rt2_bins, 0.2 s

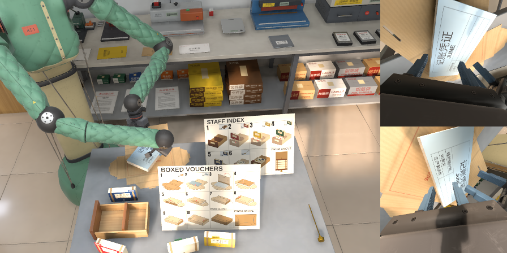R 713 241 66, -51 -2 -86, -76 -45 47, 43. L 604 219 70, 35 -8 -93, 85 45 28, 74. Base. Camera 1770 -181 1372, -60 36 -72, 56 83 -5

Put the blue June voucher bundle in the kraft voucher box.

0 122 133 128 130 133 139 156 132 125 127 125 126 138 83 128 128 128
